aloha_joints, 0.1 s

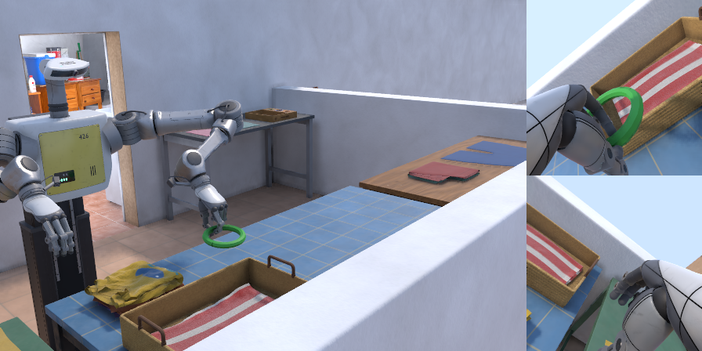R joints 119 81 -143 144 18 -54 117, 542 -258 262, 17 0 -98, 98 0 17, 69, tips 12 9 134, 25 93 135, 7 94 135, -12 94 131. L joints 80 68 -96 129 36 -65 97, 616 199 185, 4 0 -100, -100 0 -4, 5, tips 17 -36 121, 18 -67 124, 7 -49 68, -11 -46 60. Torso joints 745. Base. Camera 1817 -759 810, -68 68 -28, 71 70 -3
[1.388, 1.179, -1.675, 2.245, 0.620, -1.132, 1.700, 0.05, 0.017, -0.036, 0.121, 0.018, -0.067, 0.124, 0.007, -0.049, 0.068, -0.011, -0.046, 0.060, 2.073, 1.412, -2.489, 2.518, 0.319, -0.938, 2.038, 0.66, 0.012, 0.009, 0.134, 0.025, 0.093, 0.135, 0.007, 0.094, 0.135, -0.012, 0.094, 0.131, 0.745, 0.000, 0.000, 0.000]

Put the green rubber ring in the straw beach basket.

[1.408, 1.120, -1.660, 2.179, 0.652, -1.132, 1.687, 0.00, 0.019, -0.045, 0.120, 0.021, -0.054, 0.117, 0.007, -0.048, 0.068, -0.011, -0.046, 0.060, 2.074, 1.412, -2.489, 2.518, 0.321, -0.937, 2.037, 0.66, 0.011, 0.009, 0.134, 0.025, 0.093, 0.135, 0.007, 0.094, 0.135, -0.012, 0.093, 0.131, 0.745, 0.000, 0.000, 0.000]
